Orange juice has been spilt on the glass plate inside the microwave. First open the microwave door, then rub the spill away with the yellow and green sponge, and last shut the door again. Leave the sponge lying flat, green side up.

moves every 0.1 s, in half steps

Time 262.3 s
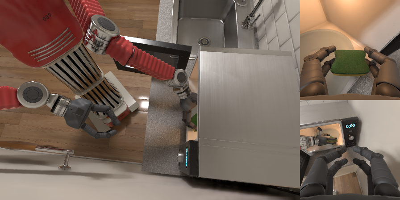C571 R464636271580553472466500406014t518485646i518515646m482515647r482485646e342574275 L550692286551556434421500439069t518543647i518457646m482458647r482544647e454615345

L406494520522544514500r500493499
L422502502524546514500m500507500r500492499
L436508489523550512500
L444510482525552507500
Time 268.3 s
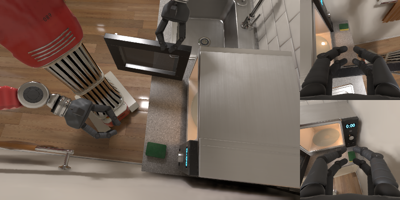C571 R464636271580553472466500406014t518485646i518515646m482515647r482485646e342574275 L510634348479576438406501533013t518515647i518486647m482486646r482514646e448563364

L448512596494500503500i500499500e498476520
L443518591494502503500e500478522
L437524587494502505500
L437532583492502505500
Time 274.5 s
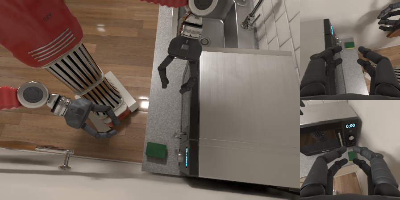C571 R464636271580553472466500406014t518485646i518515646m482515647r482485646e342574275 L514623302477572434406500533040t518528647i518472647m482472647r482528646e448571358

done
